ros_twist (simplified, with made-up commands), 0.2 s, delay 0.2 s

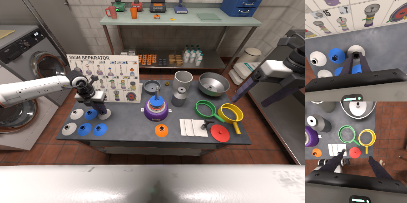R 386 -400 249, 0 0 -100, -21 -98 0, 104. L 459 307 42, 0 0 -100, -4 -100 0, 24. Base. Camera 143 0 587, 58 0 -81, 0 -100 0

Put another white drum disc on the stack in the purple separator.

right_twist: {linear: {x: 0.000, y: 0.000, z: 0.000}, angular: {x: 0.00, y: 0.00, z: 0.00}}
right_gripper: {position: 0.104}
left_twist: {linear: {x: 0.007, y: -0.106, z: 0.191}, angular: {x: 0.00, y: 0.00, z: 0.00}}
left_gripper: {position: 0.019}
cmd_vel: {linear: {x: 0.000, y: 0.000}, angular: {z: 0.00}}
